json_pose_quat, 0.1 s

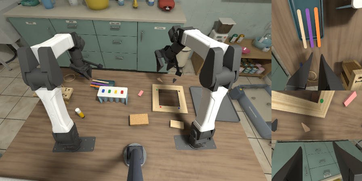R 456 -181 120, 25 35 -90, -38 89 24, 75. L 430 278 89, 0 9 -100, -91 42 4, 20. Camera -86 -1 637, 60 -1 -80, -2 -100 0
{"right": {"position": [0.456, -0.181, 0.120], "rotation": [0.156, -0.175, 0.960, 0.154], "gripper": 0.075}, "left": {"position": [0.430, 0.278, 0.089], "rotation": [0.026, -0.536, 0.843, 0.038], "gripper": 0.020}}

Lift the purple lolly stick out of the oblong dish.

{"right": {"position": [0.461, -0.160, 0.125], "rotation": [0.182, -0.207, 0.944, 0.179]}, "left": {"position": [0.441, 0.280, 0.084], "rotation": [0.041, -0.602, 0.797, 0.042]}}
